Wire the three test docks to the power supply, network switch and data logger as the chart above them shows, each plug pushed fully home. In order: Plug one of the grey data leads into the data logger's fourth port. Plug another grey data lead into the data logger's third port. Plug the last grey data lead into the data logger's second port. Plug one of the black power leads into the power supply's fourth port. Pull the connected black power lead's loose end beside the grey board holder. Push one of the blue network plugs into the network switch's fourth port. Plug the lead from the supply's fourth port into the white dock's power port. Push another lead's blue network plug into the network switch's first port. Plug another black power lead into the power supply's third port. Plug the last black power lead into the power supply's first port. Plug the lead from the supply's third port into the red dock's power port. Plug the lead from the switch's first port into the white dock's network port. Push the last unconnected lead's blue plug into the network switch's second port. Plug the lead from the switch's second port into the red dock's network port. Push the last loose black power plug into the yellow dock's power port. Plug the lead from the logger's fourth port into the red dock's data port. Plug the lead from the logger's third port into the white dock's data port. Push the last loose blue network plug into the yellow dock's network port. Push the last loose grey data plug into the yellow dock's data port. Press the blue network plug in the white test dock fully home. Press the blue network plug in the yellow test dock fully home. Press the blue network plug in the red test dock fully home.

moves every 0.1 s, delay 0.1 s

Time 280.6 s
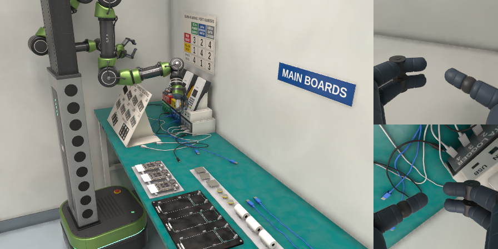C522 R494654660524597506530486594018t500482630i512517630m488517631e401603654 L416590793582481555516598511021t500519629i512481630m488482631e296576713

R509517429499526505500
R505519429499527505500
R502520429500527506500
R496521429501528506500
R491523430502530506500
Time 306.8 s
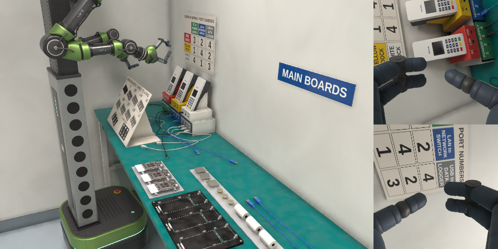C522 R476577694585481549483402490021t500480629i512518631m488519631e352563622 L424611766589543484458590510021t500519629i512481630m488482631e316580723

L476554502514535527500
L470554506516535525500
L465554510519534523500
L461553513520532520500
L458551514521531517500
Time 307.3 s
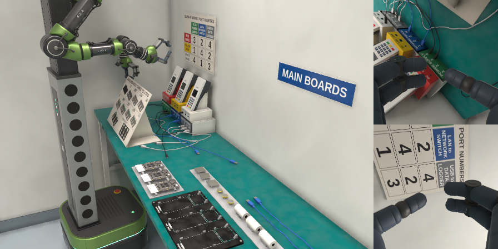C522 R476577695585481549483402490021t500480629i512518631m488519631e352563622 L413637766545579459443561555021t500519629i512481630m488482631e325586733

L456550516521529514500
L455548517521528511500
L454548518522527509500
L455546519522526507500
L459544520522526506500
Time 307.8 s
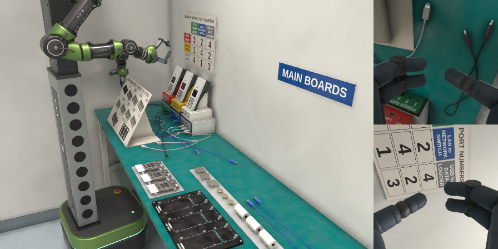C522 R476577694585481549483402490021t500480629i512518631m488519631e352563622 L394659773511596473464529589021t500519629i512481630m488482631e319584733

L471539521520524504500
L484532520518521502500
L494520515512514500500
L499510508
hold
